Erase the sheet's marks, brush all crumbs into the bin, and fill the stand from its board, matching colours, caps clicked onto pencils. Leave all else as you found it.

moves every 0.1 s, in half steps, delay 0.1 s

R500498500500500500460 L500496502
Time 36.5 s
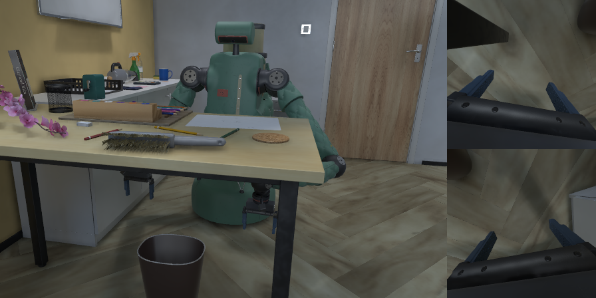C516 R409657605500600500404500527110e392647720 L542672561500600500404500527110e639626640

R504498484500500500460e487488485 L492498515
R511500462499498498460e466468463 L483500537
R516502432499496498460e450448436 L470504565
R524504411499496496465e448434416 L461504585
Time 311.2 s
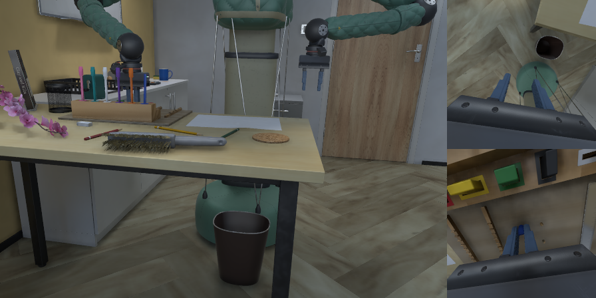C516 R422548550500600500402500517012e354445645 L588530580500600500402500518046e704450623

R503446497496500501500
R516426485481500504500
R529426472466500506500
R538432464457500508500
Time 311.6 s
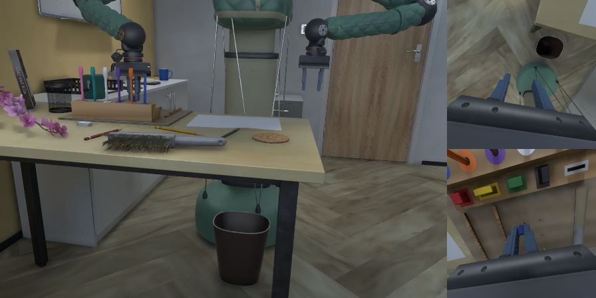C516 R424538547499600491402500518012e353442647 L588530580500600500402500518046e704450623

R538438460453500507500
R538444460451500507500e503508505
R538442460451500509500
R540442462451500509500
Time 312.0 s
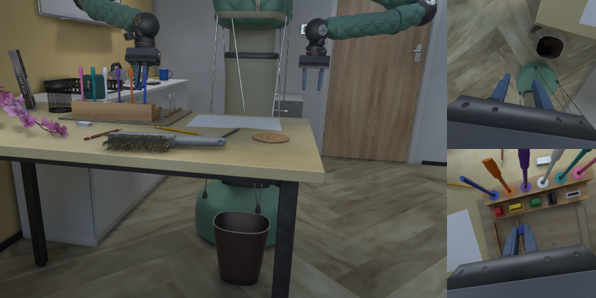C516 R432525539493591459402500518012e352442649 L588530580500600500402500518046e704450623

R540442462451500507500
R536440453451500507500
R532440444453500507500
R519458439468500507500e521526472
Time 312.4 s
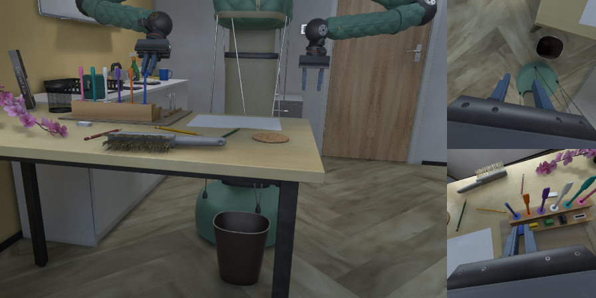C516 R440512528488569429402501517012e355449650 L588530580500600500402500518046e704450623

R503482443
R497494462496500501500
hold
hold
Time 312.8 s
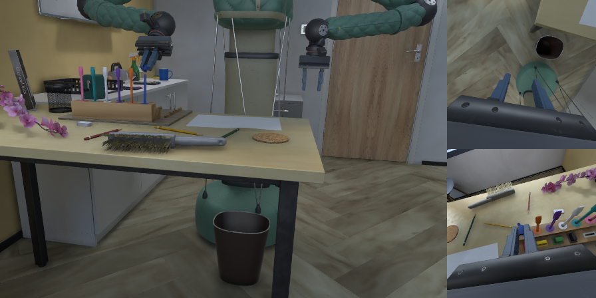C516 R441510520487564425402501518012e357450646 L588530580500600500402500518046e704450623

hold
hold
hold
R498498501
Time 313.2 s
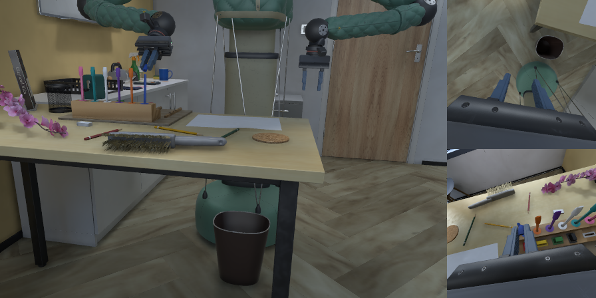C516 R441510520487564425402501518012e357450646 L588530580500600500402500518046e704450623

hold
hold
hold
R506504499
R513512497
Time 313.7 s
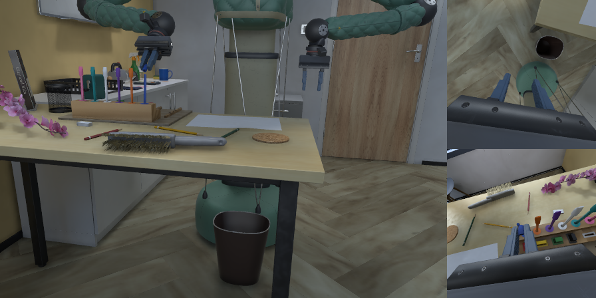C516 R441510520487564425402501518012e357451646 L588530580500600500402500518046e704450623

R511510497
R505504495
R499500494
R497498489
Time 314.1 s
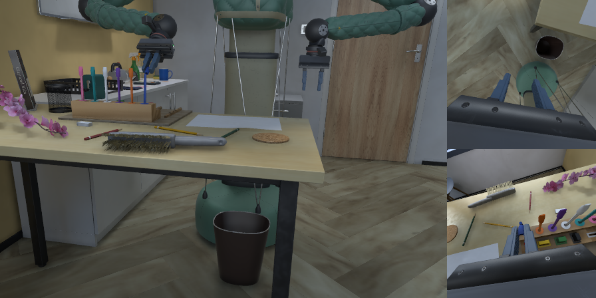C516 R442512518487564425402500518012e359452644 L588530580500600500402500518046e704450623

R495498486
R493496486
R495498486
R495496486502500500500
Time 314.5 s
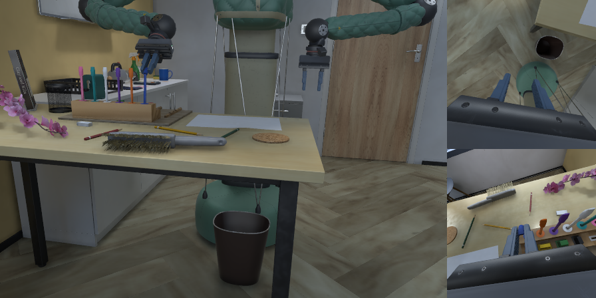C516 R442512516487564425402500518012e359453643 L588530580500600500402500518046e704450623

R498496491515500497500e501484469
R497496495530500495500
R499496498541500493500
R499498498543498492500
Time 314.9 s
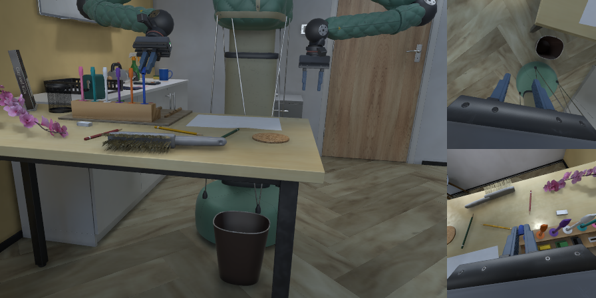C516 R441512513488574434402500518012e359448636 L588530580500600500402500518046e704450623

R498496500541498493500
R498496500541500493500
R498496500541500493500
R497496497541500493500
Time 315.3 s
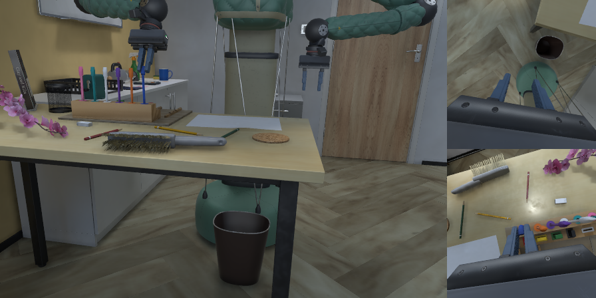C516 R441512513493591458401500517012e361444628 L588530580500600500402500518046e704450623

R498498500539500493500e523488446
R499498498541500493500
R499498498539500493500
R498498500536500494500
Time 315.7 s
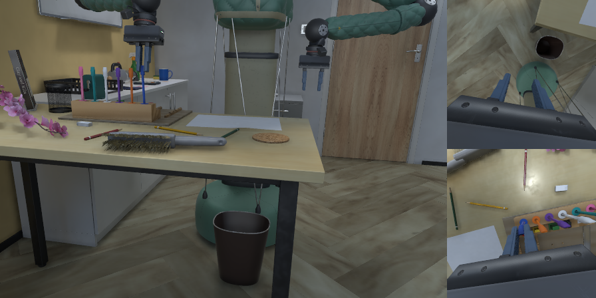C516 R440512512498599486401500517012e365442618 L588530580500600500402500518046e704450623

R497502503
R498506508502500500500
hold
hold
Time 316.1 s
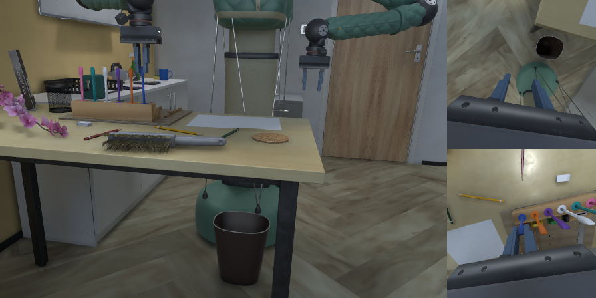C516 R440513512499600497401500517012e367442616 L588530580500600500402500518046e704450623

hold
hold
hold
hold
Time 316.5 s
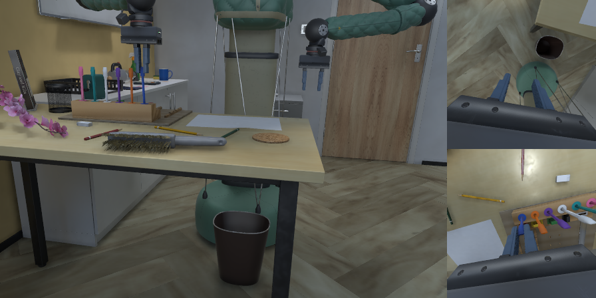C516 R440513512499600496401500517012e367442616 L588530580500600500402500518046e704450623

R500500508504500499500
R500504510507500498500
R500512510506500499500
R500518508
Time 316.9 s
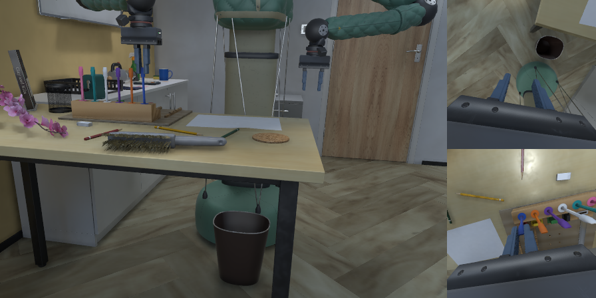C516 R440514513500600499401500517012e367443616 L588530580500600500402500518046e704450623

R501520506
R499526506
R497530503
R497532503
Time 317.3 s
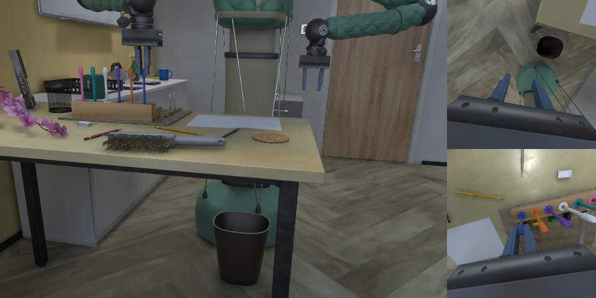C516 R441515514500600499401500517012e368443616 L588530581500600500402500518046e703450623

hold
R499526506
R499508506
R498494508
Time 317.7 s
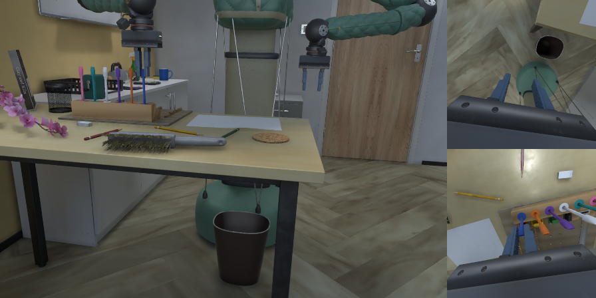C516 R440516513500600499401500517012e368444615 L588530580500600500402500518046e703450623

R500486510496500499500
R501478513492500500500e490488508
R501466513
R500456508
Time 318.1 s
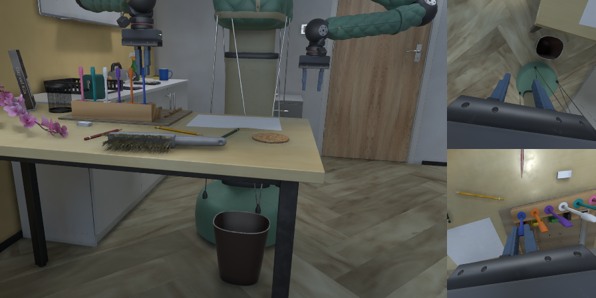C516 R440513515499600496401500517012e365441618 L588530580500600500402500518046e704450623

R501462504
R500470502
R500484502
hold
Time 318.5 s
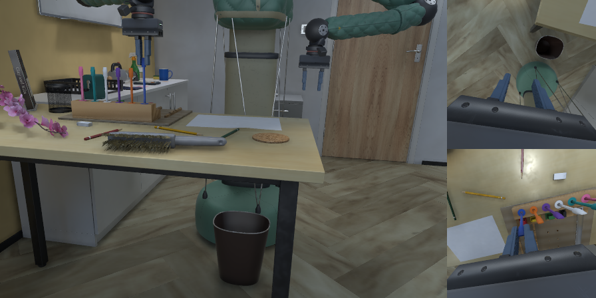C516 R441506515500600496401500517012e364439618 L588530580500600500402500518046e704450623

hold
hold
R498514501
R498532501
